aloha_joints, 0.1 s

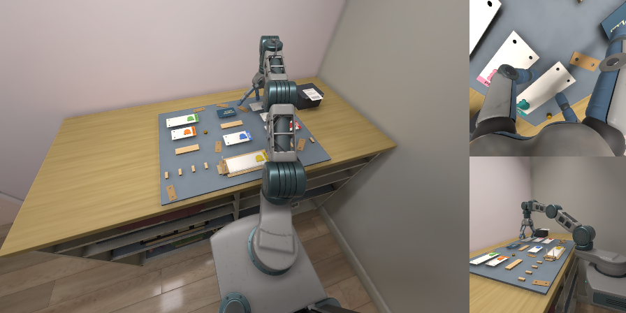R joints 26 -11 50 38 1 92 -19, 700 -209 1020, 0 0 -100, 100 5 0, 51, tips 0 -35 157, 124 0 138, 0 35 157, -124 0 138. Torso joints 581. Base. Head -17 53. Camera 11 142 1545, 58 -17 -80, -29 -96 0
[0.454, -0.186, 0.869, 0.662, 0.017, 1.606, -0.334, 0.32, 0.000, -0.035, 0.157, 0.124, 0.000, 0.138, 0.000, 0.035, 0.157, -0.124, 0.000, 0.138, 0.581, 0.000, 0.000, 0.000, -0.290, 0.927]

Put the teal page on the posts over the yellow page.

[0.412, -0.124, 0.952, 0.529, 0.016, 1.647, -0.306, 0.32, 0.000, -0.035, 0.157, 0.124, 0.000, 0.138, 0.000, 0.035, 0.157, -0.123, 0.000, 0.138, 0.581, 0.000, 0.000, 0.000, -0.290, 0.927]
